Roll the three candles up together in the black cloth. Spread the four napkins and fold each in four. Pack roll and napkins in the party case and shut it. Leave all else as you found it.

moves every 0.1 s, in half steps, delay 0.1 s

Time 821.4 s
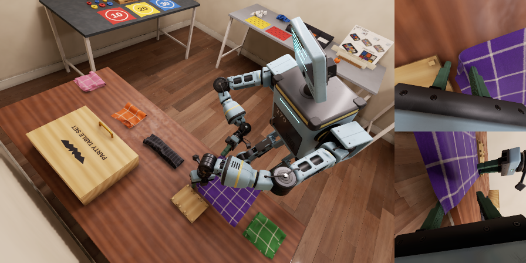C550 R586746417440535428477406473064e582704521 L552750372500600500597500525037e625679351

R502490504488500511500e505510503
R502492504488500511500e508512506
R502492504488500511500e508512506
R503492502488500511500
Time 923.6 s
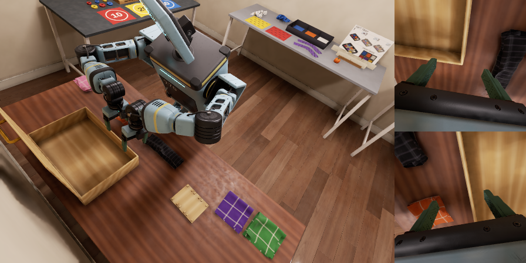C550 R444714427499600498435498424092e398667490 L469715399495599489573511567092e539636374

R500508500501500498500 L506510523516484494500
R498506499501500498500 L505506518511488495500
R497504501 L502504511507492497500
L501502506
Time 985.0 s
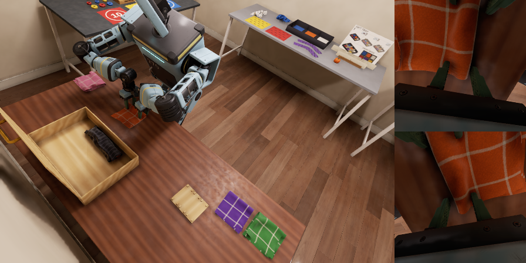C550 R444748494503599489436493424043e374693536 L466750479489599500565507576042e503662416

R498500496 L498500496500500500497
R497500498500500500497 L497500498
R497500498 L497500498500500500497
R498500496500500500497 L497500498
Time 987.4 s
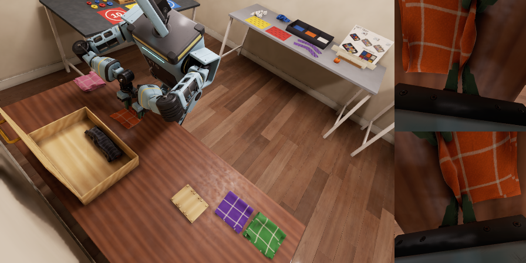C550 R442749491503599489436493424007e374692537 L463750475489599500564507576008e504660416

hold
hold
R498498499 L500500500
R497492498499502502500 L499494497
R495484497 L498486496497500501500
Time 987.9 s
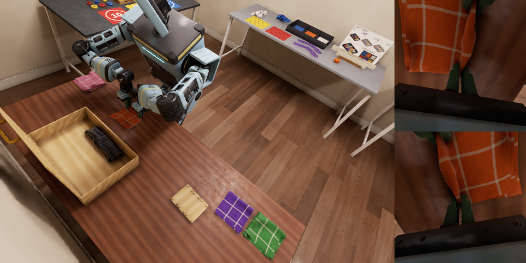C550 R442748490502599489436493424006e374692537 L463749475489599500564507576005e504660415

R496474495498500503500 L496476495496500502500
R493468493495500504500 L493468493495500504495
R491464492495500504500 L491464489495500504500
R488462489495500504500 L489462488495500504500
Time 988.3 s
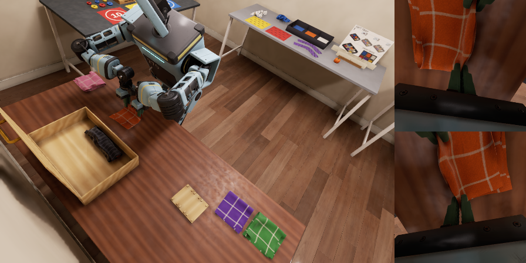C550 R440741489500599486436489424006e373688535 L461743473486599497564512576002e505655415

R487462487494500505500 L486462485495500504500
R486464485494500505500 L486464485495500504500
R487464487497500505500 L486464485495500504500e505466503
R486464485497500505500 L484464484494500505500
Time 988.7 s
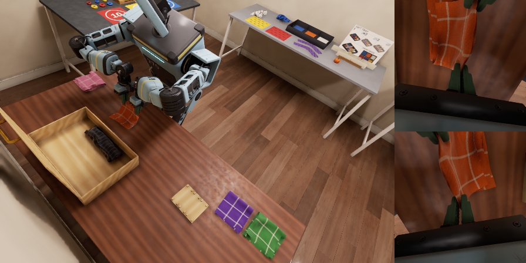C550 R437733486496598482436483425006e372683534 L458734470483598493564516575002e507649416

R487464484494500505500 L484464484494500505500
R484466484495500504500 L484466484495500504500
R484466484495500504500 L484468484498500503500
R482468483 L482468483498500503500
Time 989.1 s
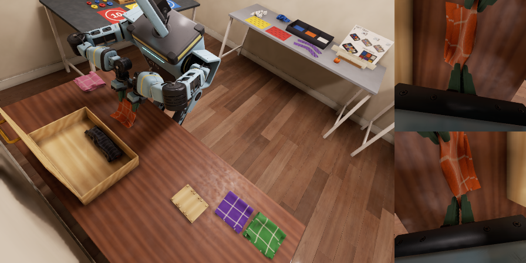C550 R434726483493597478437479426006e371679534 L455728467480598490563521575002e508644416

R482468483498500503500 L482466480495500504500
R481468482496500502500e497472501 L482468480
R482468483496500502500 L481468482498500503500
R482466480496502502500 L481468482498500503500
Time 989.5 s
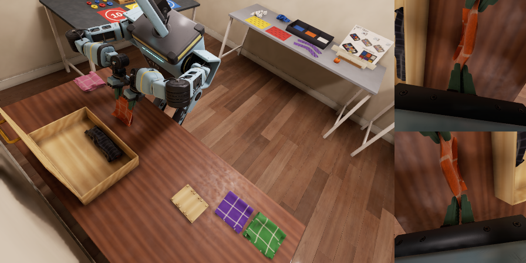C550 R430718479491597476437475426006e370673534 L451720463478597487563524574002e511639416

R484468482498500503500 L482468480496500502500
R482468483498500503500 L484466482496500502500e508476506
R482468483496500502500 L482466483496500502500e509474504
R483466486496500502500 L481466485496500502500
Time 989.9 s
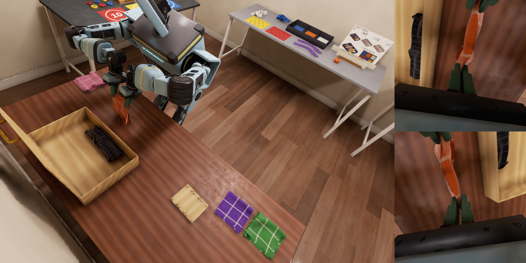C550 R426711475489596473438473427006e369668534 L447712459476596485562527574002e513634417

R483466486497500505500 L481466485497500505500
R483466486 L483466486497500505500
R484464484496500502500 L484466484496500502500
R484464484496500502500 L482466483496500502500
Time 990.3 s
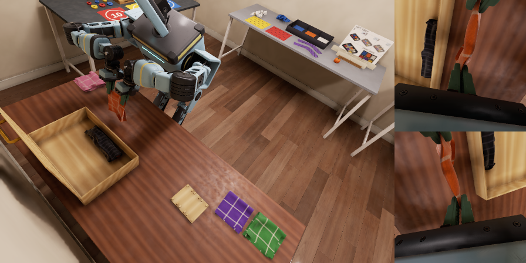C550 R423704473487595472438470427006e369665534 L444706456474595483561530573002e514632418

R483466486496500502500 L483464486
R486470488498500503500 L485468487498500503500
R488474489498500503500 L488474489496500502500
R491480492 L491482492
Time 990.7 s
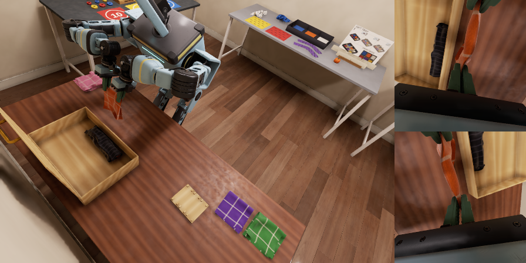C550 R420697470485594469439467428006e369660534 L440698453472594480561533572002e516629419

R493488496497500501500 L495488494499500502500
hold
L498498499
hold
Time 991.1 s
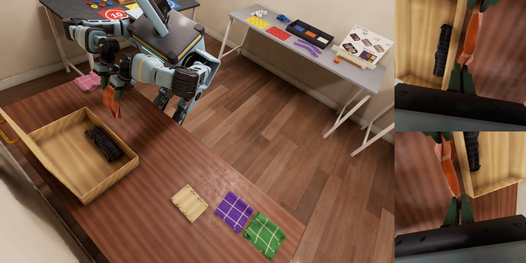C550 R419695469485594468439466428006e369660535 L439697452472594480561534572002e516628419

hold
hold
hold
hold
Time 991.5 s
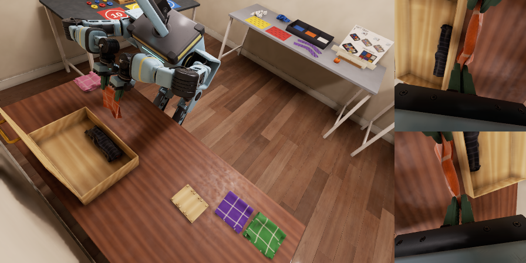C550 R419695469485594468439466428006e369660535 L439697452472594480561534572002e516628419

hold
hold
hold
hold
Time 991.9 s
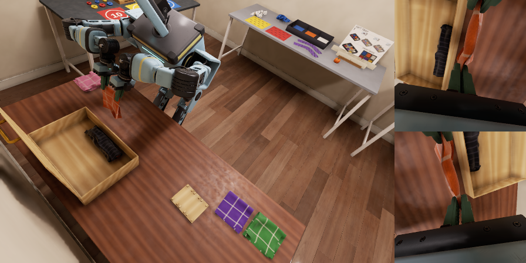C550 R419695469485594468439466428006e369660535 L439697452472594480561534572002e516628419

hold
hold
hold
hold
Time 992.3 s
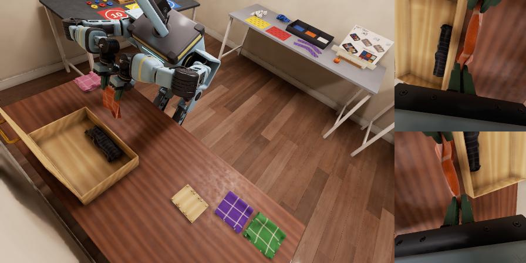C550 R419695469485594468439466428006e369660535 L439697452472594480561534572002e516628419

R496498495 L496498495e501494503
R491496489 L490496490
R481492482499500502500 L482494483499500502500
R474490475 L475490476496500502500
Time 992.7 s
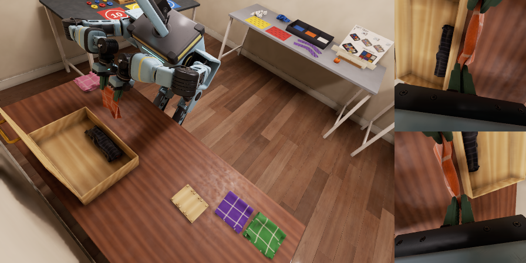C550 R417694467485593468439465428006e369659535 L437696450471594480561534572002e516628419

R466488468498500503500 L466488468
R463486463 L461486464496502502500
R459488460498500503500e502488497 L461488461e489502502
R460490459498500503500e502488497 L459490460497500505500e488502504
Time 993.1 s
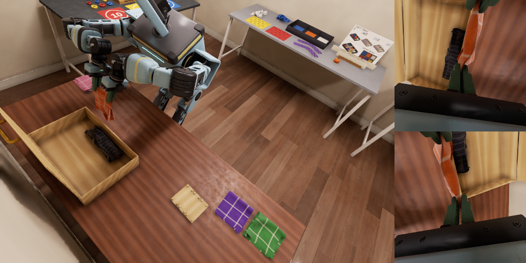C550 R410692460483593467440464429006e369659534 L430694443470593478561536571002e514628419

R462494460496500502500 L459496460e486506503
R459500460496500502500 L459500460498500503500
R458500459498500503500 L460500459496500502500
R458502459498500503500 L460502459496500502500
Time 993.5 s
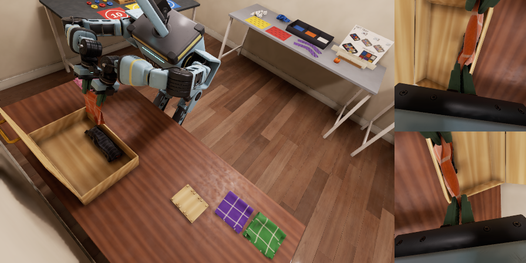C550 R400691450481592465441461429006e370658533 L420693433468592476560539570002e509631420

R460502459496500502500 L460502459495500504500
R460504459495500504500 L459502458
R460504459 L459502458498500503500e477512506
R459504460496502502500 L459502460498500503500e476510508
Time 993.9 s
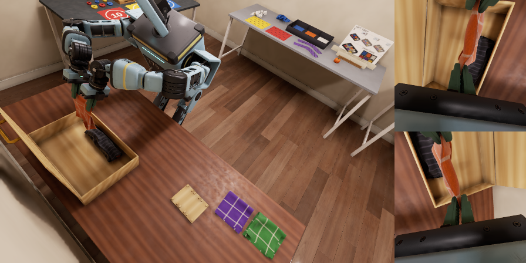C550 R392692441480591463441459430006e371658530 L412693424467591474559541569002e505634421

R459504460496502502500 L460504459497500505500e477514506
R459506460497500505500 L460508459e470516509
R460512459 L462512460496500502500
R462512460496500502500 L461512461495500504500
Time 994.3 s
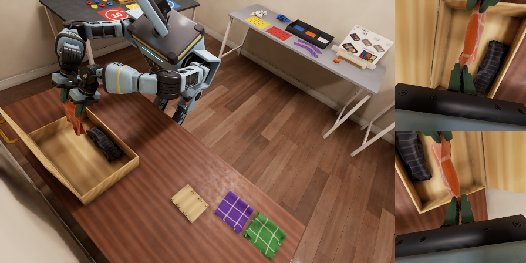C550 R383694432478590462442456431006e374659526 L403695415465590472559544568002e499637423

R461514461495500504500 L462514460
R463516463495500504500 L462518460498500503500
R461520461e516502480 L462518460495500504500
R462520460496500502500 L462518460
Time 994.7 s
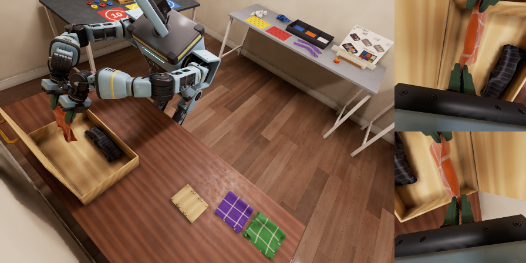C550 R375698424476588460443454432006e377661522 L395699407463588470558547567002e492643425

R461516461495500504500 L463518463495500504500
R463520463497500505500 L463522463
R466522465 L465524462498498503500
R468528466496500502500 L467528463498498503500
